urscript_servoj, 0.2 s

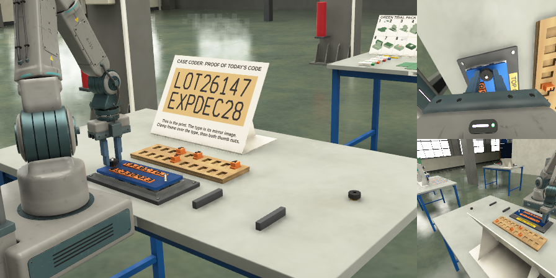R joints -54 23 -32 135 26 28 104, 376 151 50, 0 0 -100, 97 -24 0, 29. Torso joints 540. Base. Camera -599 -918 535, 77 57 -29, 59 -81 -5
servoj([-0.9390, 0.4011, -0.5574, 2.3521, 0.4615, 0.4851, 1.8144])
rq_move(188)
set_torso([0.540])
set_base([0.000, 0.000, 0.0000])

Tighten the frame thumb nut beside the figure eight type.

servoj([-1.0491, 0.4224, -0.6901, 2.3572, 0.5502, 0.5040, 2.1865])
rq_move(255)
